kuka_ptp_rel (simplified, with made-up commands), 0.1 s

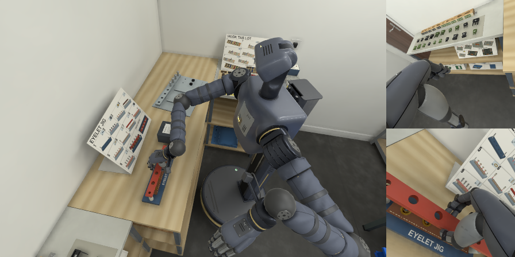R joints 69 5 -84 89 32 -100 98, 546 46 96, 1 0 -100, 94 -35 1, 28, tips 16 25 124, 24 68 125, 7 68 125, -11 42 56, -22 41 51. L joints 127 111 -90 136 -98 94 -144, 328 442 316, 0 0 -100, -97 -26 0, 96, tips 15 12 123, 21 -106 124, 4 -106 125, -13 -107 122, -28 -104 102. Torso joints 698. Base. Camera 475 560 990, -13 -64 -76, -98 17 2

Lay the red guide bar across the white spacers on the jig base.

R: PTP_REL {A1 -0.04, A2 -0.17, A3 -0.09, A4 -0.31, A5 0.02, A6 -0.26, A7 -0.01}
R: GRIP(13.5)
